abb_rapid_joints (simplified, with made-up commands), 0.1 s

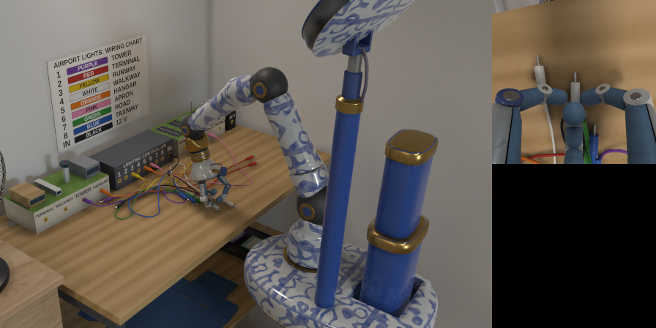R joints 2 25 1 108 -1 66 -51, 416 -11 11, -32 0 -95, 60 77 -21, 21, tips 0 -18 133, 15 9 132, 18 -10 95. Torso joints 393. Base. Camera -513 1217 960, 49 -74 -46, -82 -57 4
MoveAbsJ [2.2,24.8,1.0,108.1,-1.0,65.7,-51.0], v10, fine, tool0;
g_MoveTo 21.4;
Set_thumb [0.0,-17.9,132.6];
Set_index [15.0,8.9,132.4];
Set_middle [18.0,-10.4,95.2];
Set_torso [392.7];
Set_base [0.0,0.0,0.0];

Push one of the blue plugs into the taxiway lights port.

MoveAbsJ [2.2,25.3,0.9,108.6,-0.9,64.7,-50.8], v50, fine, tool0;
g_MoveTo 21.5;
Set_thumb [0.0,-18.0,131.8];
Set_index [15.1,9.1,132.4];
Set_middle [18.3,-10.3,95.5];
Set_base [0.1,0.0,0.0];
